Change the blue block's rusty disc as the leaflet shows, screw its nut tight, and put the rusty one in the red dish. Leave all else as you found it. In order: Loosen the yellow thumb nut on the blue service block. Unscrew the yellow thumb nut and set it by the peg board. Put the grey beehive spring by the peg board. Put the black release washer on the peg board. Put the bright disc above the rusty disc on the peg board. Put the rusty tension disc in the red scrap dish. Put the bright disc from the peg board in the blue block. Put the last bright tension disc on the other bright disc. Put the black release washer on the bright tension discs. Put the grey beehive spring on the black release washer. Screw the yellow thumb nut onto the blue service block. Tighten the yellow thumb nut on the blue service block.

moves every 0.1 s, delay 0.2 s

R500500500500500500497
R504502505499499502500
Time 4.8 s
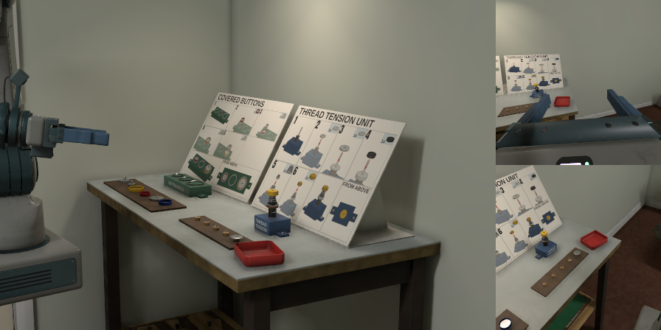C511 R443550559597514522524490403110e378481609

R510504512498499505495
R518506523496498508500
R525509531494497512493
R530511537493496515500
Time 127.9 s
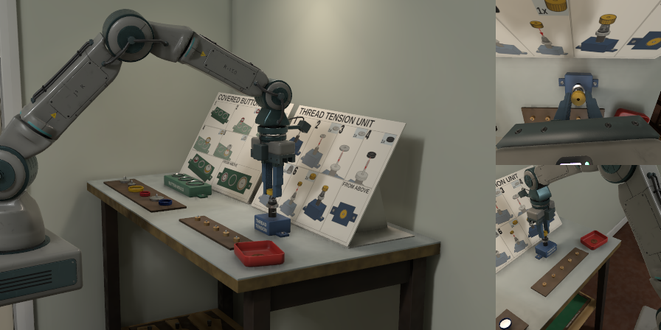C511 R519598653501600500557500418026e443507625

hold
R500500500500495500500
R500501500500474501500
R499502500500454500500
R500502500500445500500
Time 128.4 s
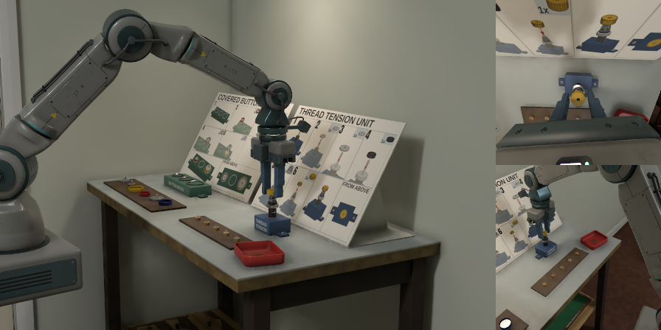C511 R519598653501600500560500420035e443507624

R499501501500443500500e506505484
R500500501500443500500
R500500499500444499500
R500499500500443499500
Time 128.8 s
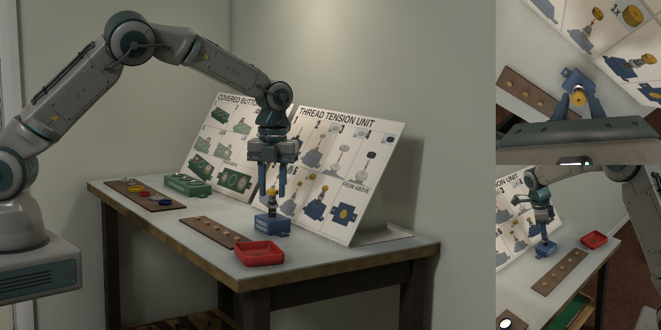C511 R519599653500600500600500493035e445509618

R500500500500443500500e506507484
R500500500500444500500
R500500500500444500500
R500500501500443500500e506509484
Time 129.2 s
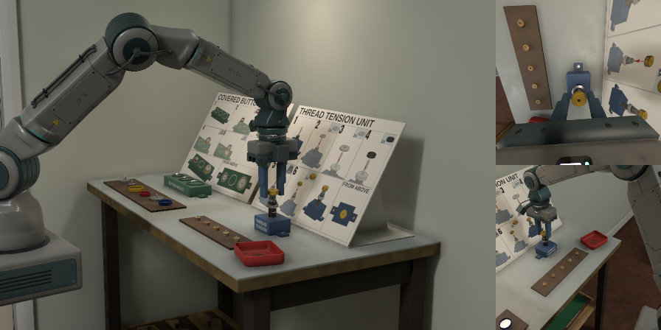C511 R519599653500600500579500561035e447511613

R501500500500443499500
R500500499500443499500
R499499501500443500500e506510485
R500499500500444500500
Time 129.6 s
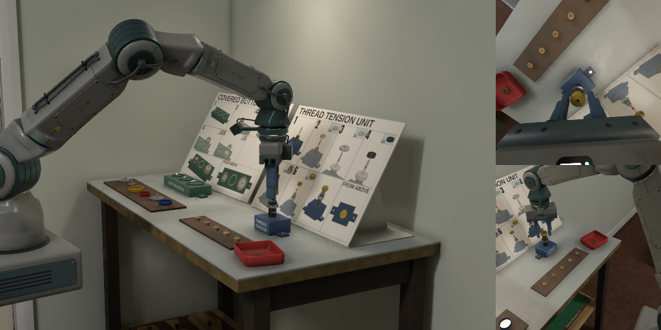C511 R519599653501600500497500600035e450515606

R501500499500444500500
R500500500500443499500e506512487
R500500500500443499500
R500500500500444500500e507514487
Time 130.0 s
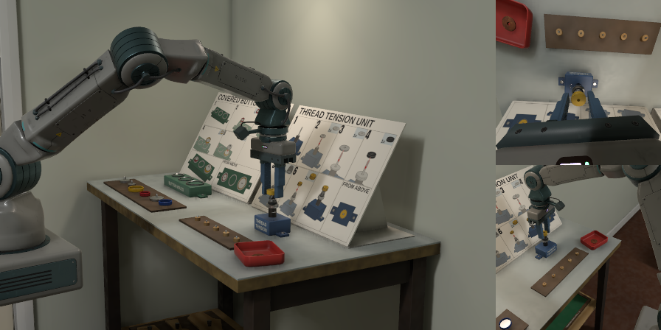C511 R519599653500600500424500565035e452519600

R500499501500444500500
R500500500500443499500
R499500499500443499500e506514489
R499500500500443499500
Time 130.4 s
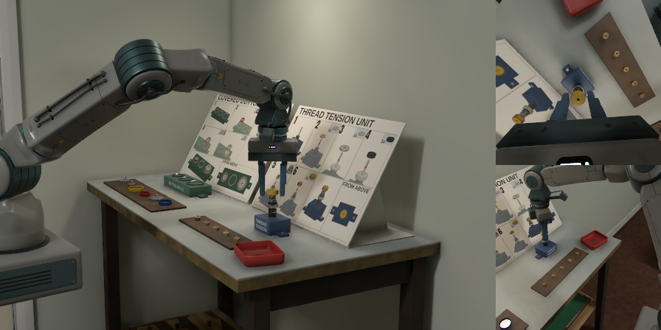C511 R519599653500600500400500497035e455524596

R501500500500444499500
R500500500500444499500e506515492
R500500500500443499500
R500500500500443499500
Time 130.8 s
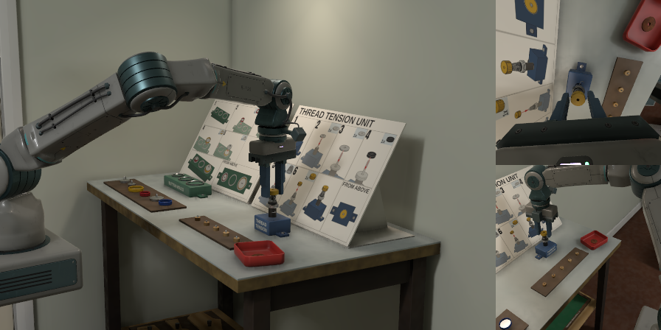C511 R519599653500600500443500418035e458531591

R500499500500443499500e506514494
R500500500499443499500
R500501499500449499500
R499500500500469500500e503509497
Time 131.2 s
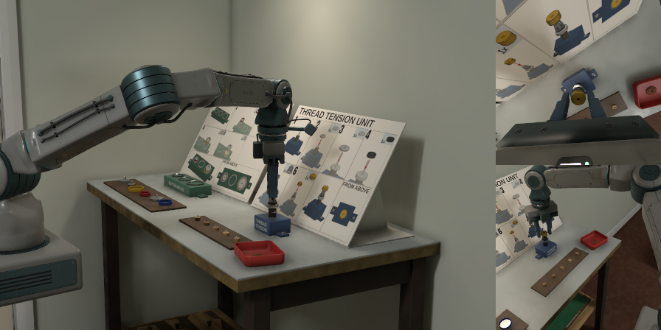C511 R519599653500600500524500403035e460537588

R500499500500489500500
hold
hold
hold
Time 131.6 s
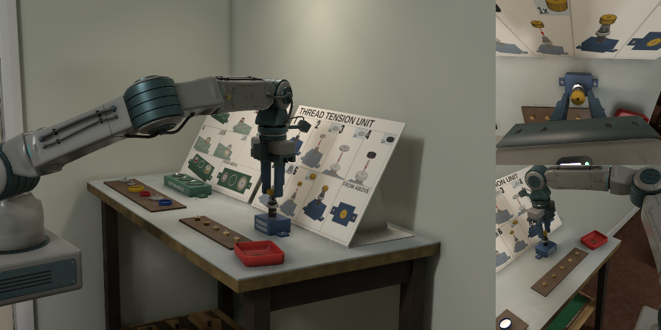C511 R519599653500600500558500419035e461539587

R500501500500500500491
hold
R500500500500500500491
hold
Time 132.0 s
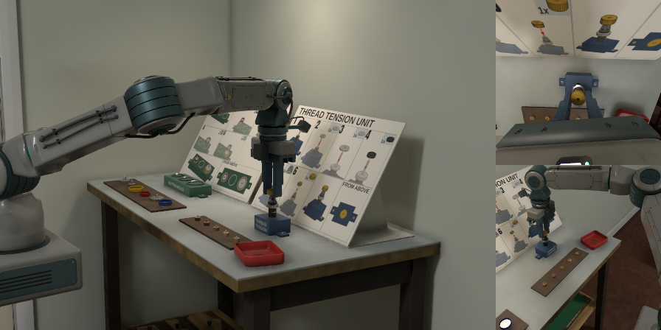C511 R519599653500600500558500419027e461539587

hold
R500500500500515500500
R500500500500537501500
R500500500500552501500e496489505
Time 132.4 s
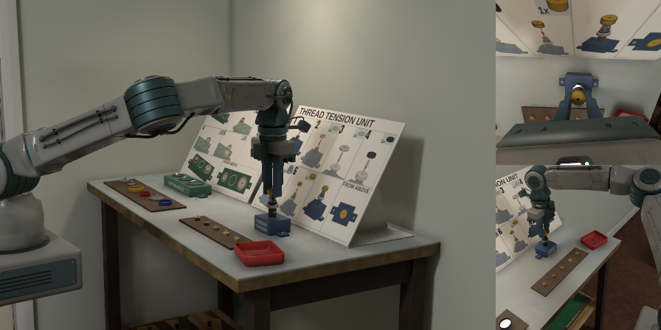C511 R519599653500600500552500414026e460538588

R500500500500556501500
R500500500500557501500
R500501500500557501500e496488506
R500501500500557501500
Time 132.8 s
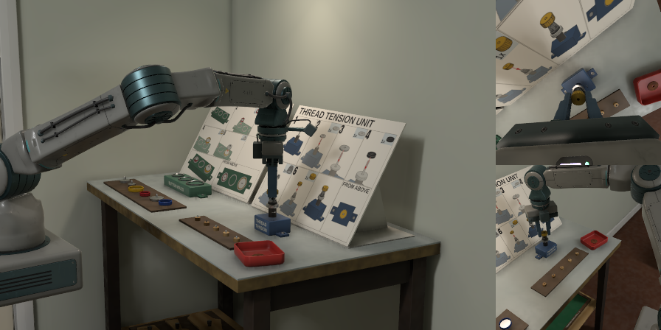C511 R519599653500600500475500403026e458532590

R500501500501557501500
R500501500500557501500e494487508
R500501500500556501500
R500501500500556501500
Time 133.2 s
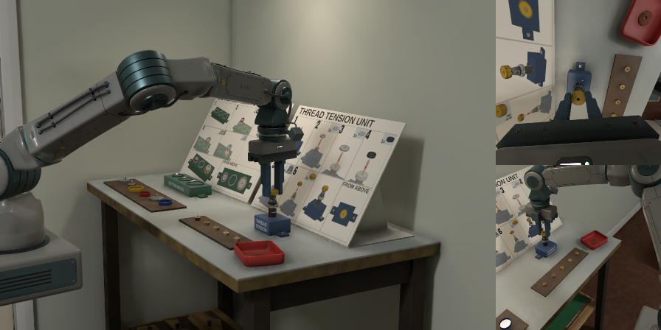C511 R519599653500600500411500454026e456527593

R499501500500557501500e494488510
R499501500500557501500
R499501500500557501500
R499502500500557502500e495489512
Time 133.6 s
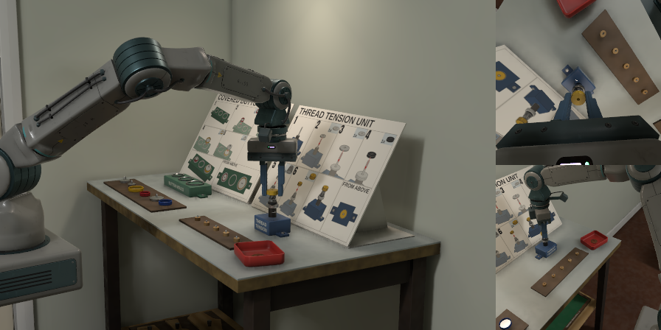C511 R520599653501600500403501525026e454522597

R499502500500557502500
R499502500500556502500e495491512
R499502500500556501500
R499502500501557501500
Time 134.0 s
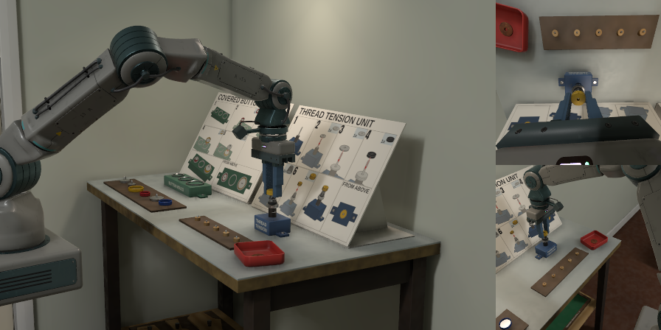C511 R520598653501600500454501589026e451517602

R499502500501557501500e495493512
R498502500500557501500
R498502500500557501500
R498502500500556501500e496495513
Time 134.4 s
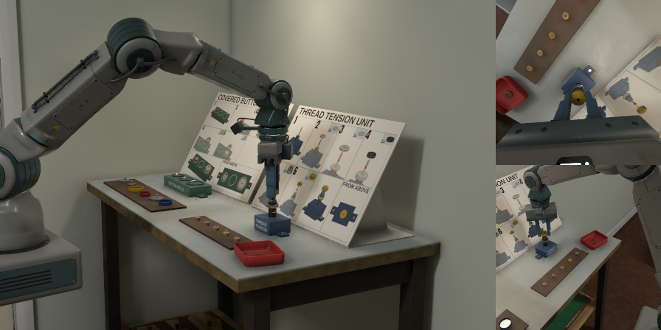C511 R520598653501600500535500594026e449513608

R499503500500556501500
R499503500501557501500
R499503500500557501500
R499503500500556501500e497496513
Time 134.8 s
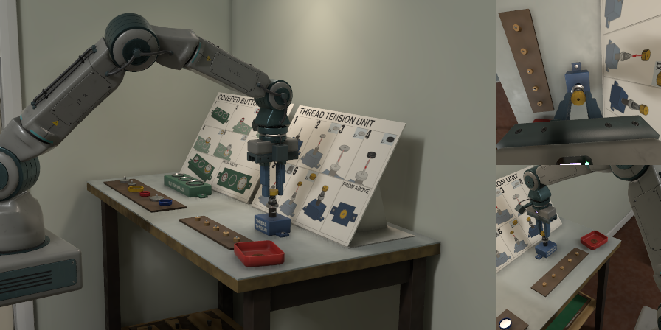C511 R520598653501600500593499537026e446510614

R499503500500556501500
R499503500500557501500
R499503500500557501500e497499514
R499503500500542501500
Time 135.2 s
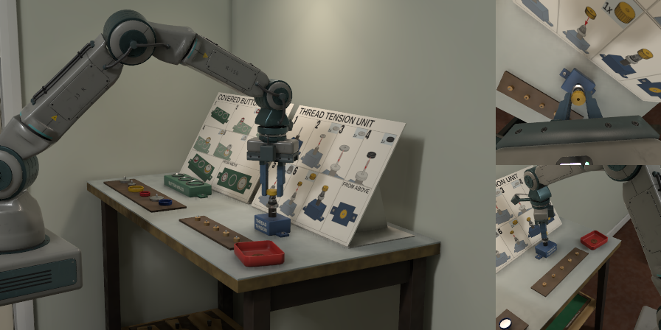C511 R519598653501600500584499446026e444507622

R499503500500520501500
hold
hold
R500500500500500500500
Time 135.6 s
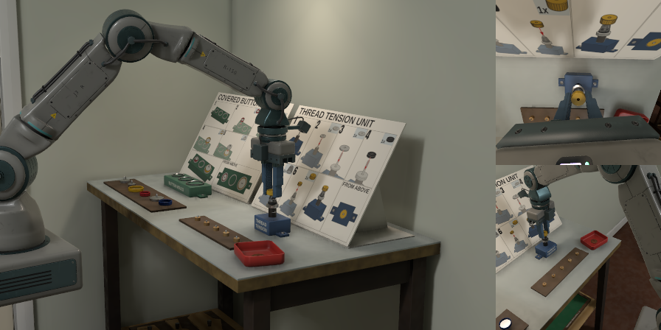C511 R519598653501600500558499418026e443507625

hold
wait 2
R500500500500499500510
R500500500500499500509
R500500500500500500500
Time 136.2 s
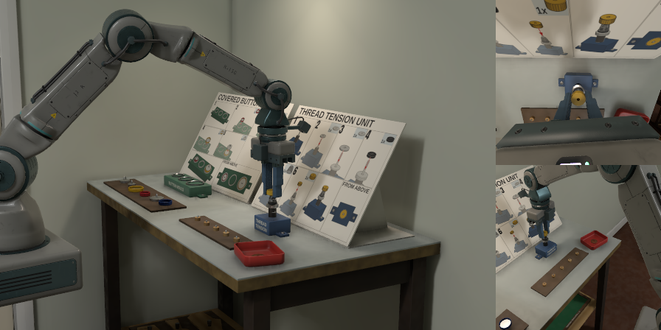C511 R519598653501600500557499418026e443507625

hold
R500500500500497501500
R500501500500478501500
R499503500500457501500
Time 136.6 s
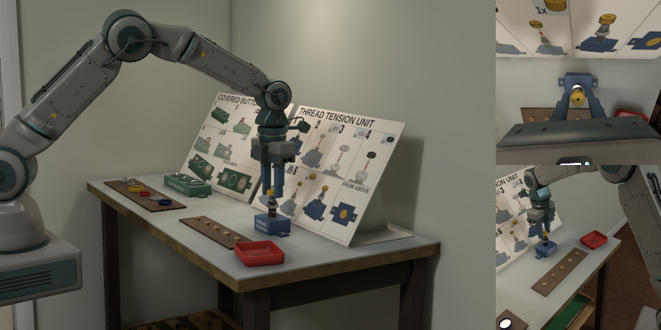C511 R519598653501600500558499418035e443507625

R499502500500446500500
R500501500500443500500e505504484
R500500500500443500500
R500500500501443500500
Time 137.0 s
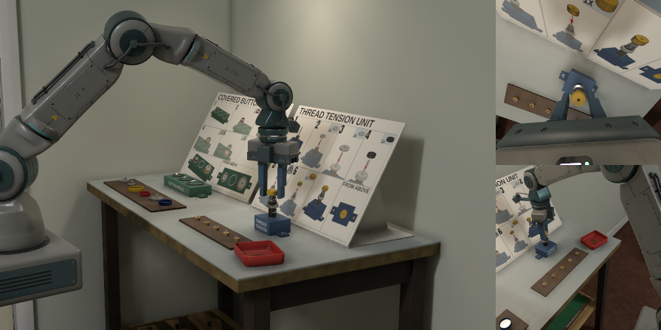C511 R519599653500600500591500458035e444508622

R500499501501443499500e505505484
R500500500500444499500
R500500499500444500500
R500500500500443500500e506508485
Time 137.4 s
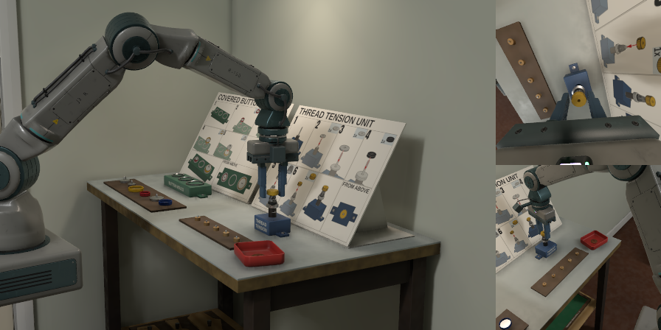C511 R519599653500600500592500540035e446510615

R500500500500443499500
R500500500500443499500
R500499501500443500500e507510485
R500500500500444500500
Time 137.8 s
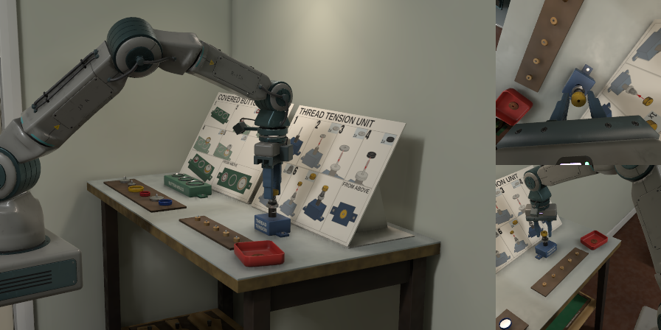C511 R519599653500600500532500595035e448513609

R501500499500444499500
R499499500500443499500e506511486
R500500501500443500500
R501500500500444500500e508515486
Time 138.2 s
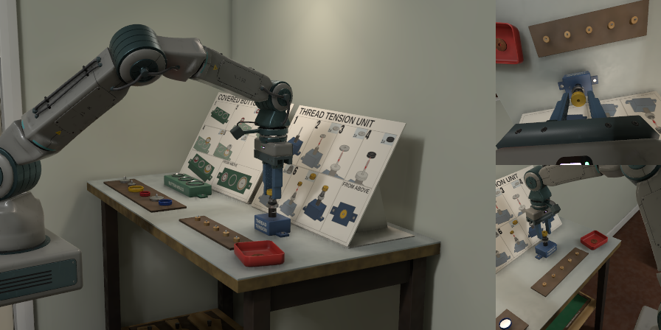C511 R519599653500600500451500587035e451517603

R500500500500444499500
R499500499500443499500
R499500500500443499500e506514489
R500500500500443499500
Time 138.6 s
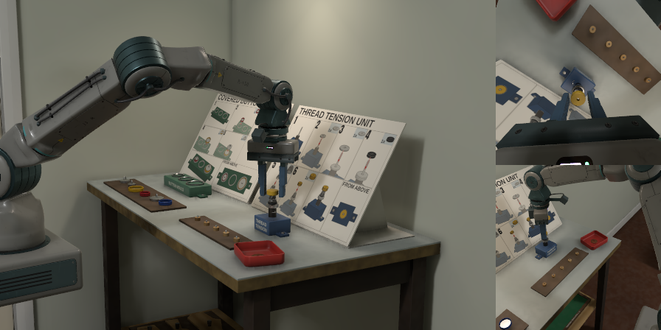C511 R519599653500600500403500522035e454522597

R500500500500444499500
R500499500500444499500e507514492
R500500500499443499500
R501500500500443499500e506515492
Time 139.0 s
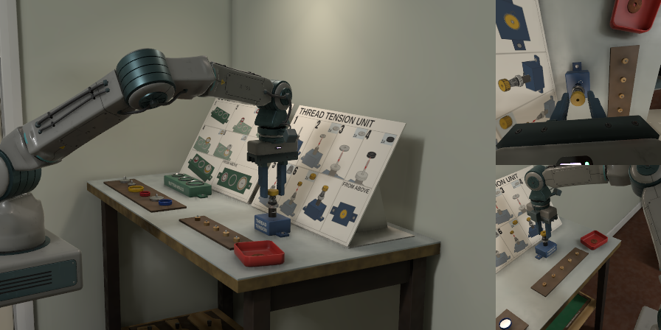C511 R519599653500600500425500434035e457529592

R500500500500443499500
R500500499500444499500e506515494
R500500500500444499500
R500500500500446500500
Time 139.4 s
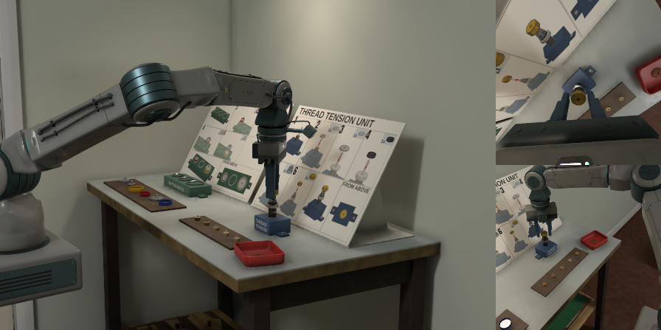C511 R519599653500600500488500401035e459534589

R500500500499464500500e504509498
R500500501500485500500
R499500500500497500500
R500500500
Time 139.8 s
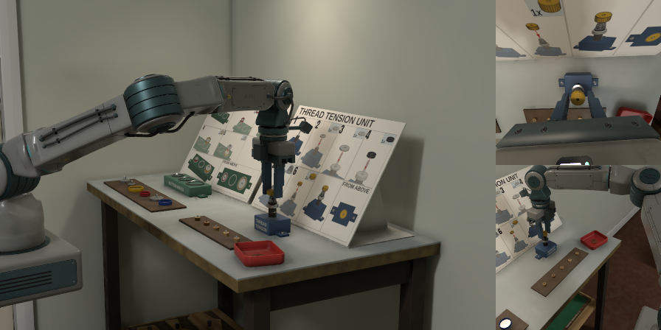C511 R519599653500600500556500417035e461539588

R500500500500501500491
hold
hold
R500500500500500500491
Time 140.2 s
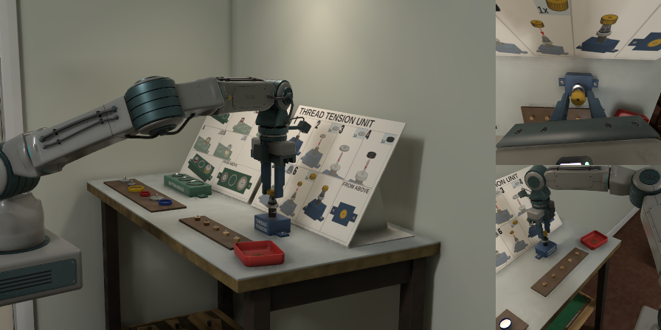C511 R519599653499600500558500419034e461539588

hold
hold
R500500500500502500500
R500500500500520500500
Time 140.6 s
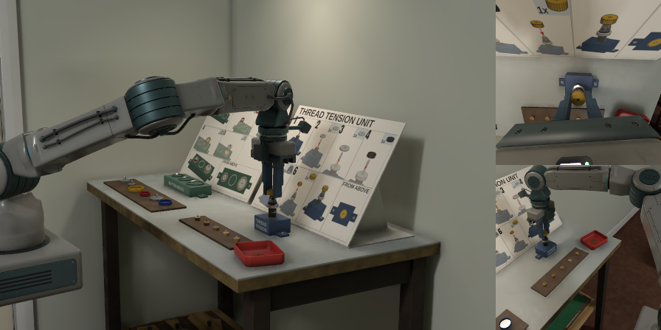C511 R519599653499600500558500419026e461539588

R500500500500542500500
R500500500500553501500e495488504
R500500500500555501500
R500500500500556501500e495488505
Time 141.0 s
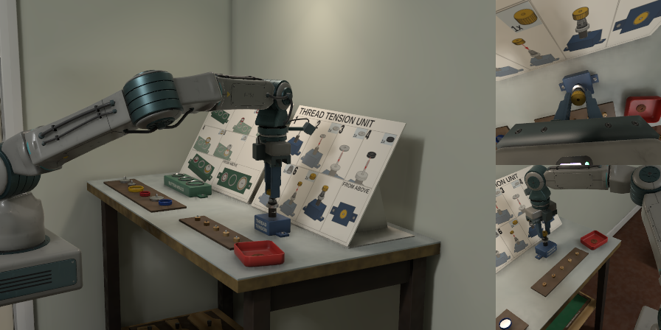C511 R519599653500600500522500402026e460537588

R500500500500556501500
R500500500500555501500e495488506
R500500500500555501500
R500501500500556501500
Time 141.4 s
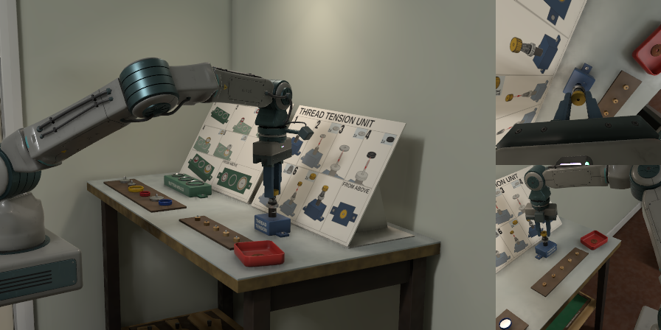C511 R519599653500600500435500424026e457530592

R499501500500556501500e494487509
R499501500500555501500
R499501500500555501500e495489510
R499501500500556501500
